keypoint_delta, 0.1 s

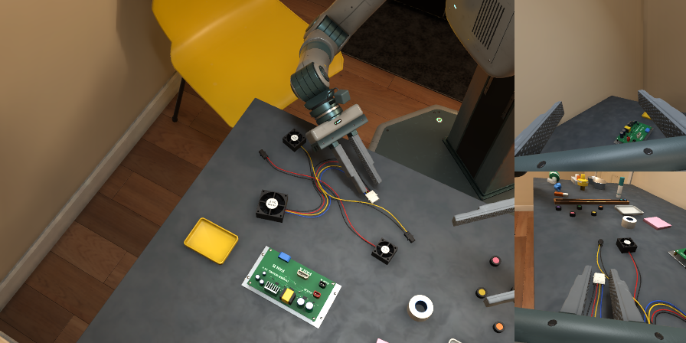R 196 1211 666, 49 47 -74, -84 0 -55, 30. L 312 943 377, -98 7 -21, -21 -4 98, 128. Camera 1248, -4 86 50, 100 4 0

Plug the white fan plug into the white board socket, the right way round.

R504516495498500500498500501 L500500500500500500500500500
